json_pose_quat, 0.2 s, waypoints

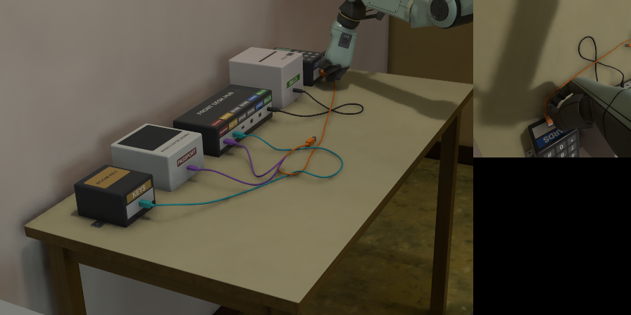R 648 -478 46, 53 -52 -66, -7 76 -65, 0, tips 33 73 137, 29 82 151, 7 49 77, -13 45 71. Base. Camera 341 1756 805, 24 -88 -42, -97 -24 -5
{"arm": {"position": [0.648, -0.478, 0.046], "rotation": [0.249, -0.128, 0.903, -0.325], "gripper": 0.000, "thumb": [0.033, 0.073, 0.137], "index": [0.029, 0.082, 0.151], "middle": [0.007, 0.049, 0.077], "ring": [-0.013, 0.045, 0.071]}, "base": [0.000, 0.000, 0.000]}

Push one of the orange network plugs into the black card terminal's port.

{"arm": {"position": [0.651, -0.480, 0.047], "rotation": [0.254, -0.125, 0.901, -0.329], "thumb": [0.034, 0.075, 0.135], "index": [0.027, 0.067, 0.147]}}
